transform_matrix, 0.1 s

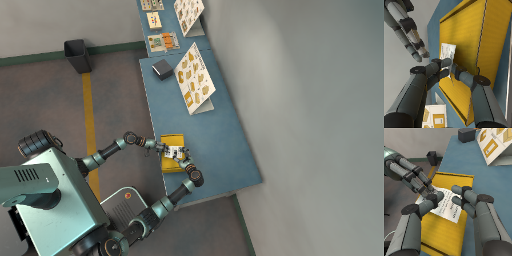R 577 5 939, 17 87 -46, 97 -23 -9, 13, tips 0 -16 146, 12 14 147, -12 14 146. L 528 64 905, 60 -65 -47, -40 27 -88, 0, tips 0 10 146, 12 -1 145, -12 -4 145. Base. Camera 308 -300 2167, 32 28 -91, 78 -62 8
right matrix: 0.183 0.969 0.166 0.577 0.435 -0.231 0.870 0.005 0.882 -0.088 -0.464 0.939; gripper: 0.013; thumb: 0.000 -0.016 0.146; index: 0.012 0.014 0.147; middle: -0.012 0.014 0.146
left matrix: -0.692 -0.402 0.600 0.528 -0.715 0.267 -0.646 0.064 0.099 -0.876 -0.472 0.905; gripper: 0.000; thumb: 0.000 0.010 0.146; index: 0.012 -0.001 0.145; middle: -0.012 -0.004 0.145
base: 0.000 0.000 0.000

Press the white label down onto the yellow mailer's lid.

right matrix: 0.184 0.969 0.165 0.577 0.435 -0.231 0.871 0.005 0.882 -0.088 -0.464 0.938; middle: -0.012 0.014 0.147
left matrix: -0.673 -0.409 0.616 0.527 -0.733 0.256 -0.630 0.066 0.100 -0.876 -0.472 0.910; thumb: 0.000 0.003 0.143; index: 0.012 0.003 0.142; middle: -0.012 0.000 0.143
